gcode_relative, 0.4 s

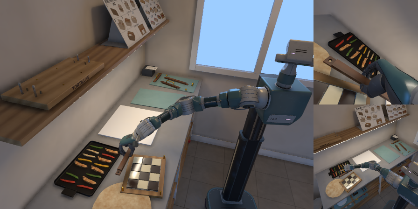R 210 -790 121, 1 1 -100, -24 -97 -1, 19, tips 15 30 124, 23 63 126, 7 64 125, -10 43 56, -22 42 51. Base. Camera 1090 -615 1009, -84 -2 -53, -5 100 3

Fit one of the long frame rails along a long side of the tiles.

G91 G1 X17.7 Y2.1 Z-24.9 A0.6 B1.4 C6.5 S4.0
